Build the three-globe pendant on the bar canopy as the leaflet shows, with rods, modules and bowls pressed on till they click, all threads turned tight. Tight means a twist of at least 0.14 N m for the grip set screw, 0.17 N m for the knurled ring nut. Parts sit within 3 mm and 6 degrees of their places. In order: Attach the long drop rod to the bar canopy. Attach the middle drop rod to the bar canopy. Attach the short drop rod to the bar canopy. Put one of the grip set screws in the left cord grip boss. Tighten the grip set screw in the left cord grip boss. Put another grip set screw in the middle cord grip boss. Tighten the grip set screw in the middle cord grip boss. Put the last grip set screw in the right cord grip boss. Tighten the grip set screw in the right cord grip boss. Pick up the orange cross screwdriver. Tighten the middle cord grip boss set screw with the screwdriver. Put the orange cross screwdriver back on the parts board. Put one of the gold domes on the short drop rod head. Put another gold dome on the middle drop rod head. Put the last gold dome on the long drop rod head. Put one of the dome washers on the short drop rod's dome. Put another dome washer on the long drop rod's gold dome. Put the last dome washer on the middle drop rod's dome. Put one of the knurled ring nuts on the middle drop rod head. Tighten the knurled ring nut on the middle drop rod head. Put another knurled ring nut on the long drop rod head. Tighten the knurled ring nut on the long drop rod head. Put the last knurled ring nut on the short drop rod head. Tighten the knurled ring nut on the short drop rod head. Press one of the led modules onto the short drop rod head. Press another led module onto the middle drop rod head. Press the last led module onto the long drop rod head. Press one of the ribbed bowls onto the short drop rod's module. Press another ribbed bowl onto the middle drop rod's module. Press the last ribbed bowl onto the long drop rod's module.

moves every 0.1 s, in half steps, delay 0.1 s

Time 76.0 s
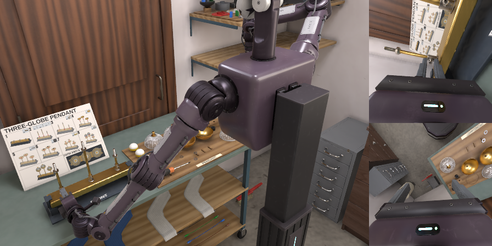C529 R580644617507600497401506487110e635555578 L367708488441499581511599509015e464655447

L504498499539500443500
L502496496552500426500
L504498495560502416500
L503498498563502413500
L504498499563500413500
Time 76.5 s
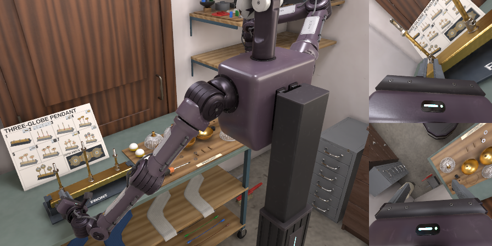C529 R580644617507600497401506487110e635555578 L367708487441500581558569543015e465653439

L502496499562500412500
L502496499563500413500
L504498499563500413500
L504500499563500413500
L502496499563500413500
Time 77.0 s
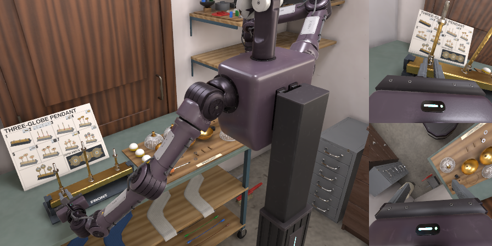C529 R580644617507600497401506487110e635555578 L368708487441500581577471557015e467652432

L502498499563500413500
L502498499563502413500
L503498501563502413500
L504498499562500412500
L503498498561500415500
